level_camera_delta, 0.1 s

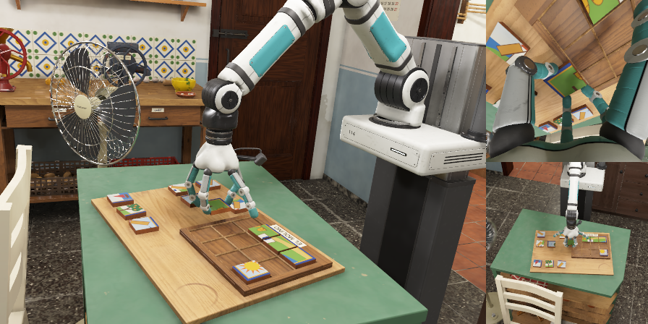R -33 430 957, 0 100 0, -85 0 -53, 55, tips 0 -36 145, 112 -36 129, 20 29 147, -21 29 146, -112 -36 129. Base. Camera 500, 3 32 95, 100 -8 0

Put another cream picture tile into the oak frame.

R554506496500498500485t500513495i500500500m496491497r504491496l500500500 B500500500
